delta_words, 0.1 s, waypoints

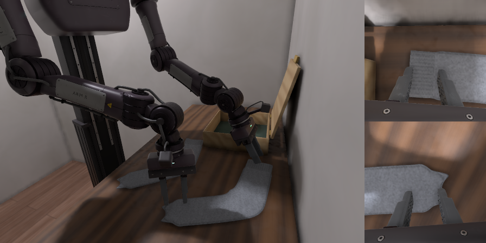R -45 357 371, 1 99 -17, -100 0 -8, 36. L 223 358 535, 40 89 -23, -50 0 -87, 36. Base. Camera 403, -3 37 93, 100 8 0

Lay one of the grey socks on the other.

R down 31 near 1 cw 1 L right 1 down 29 tipaway 0 B500500500
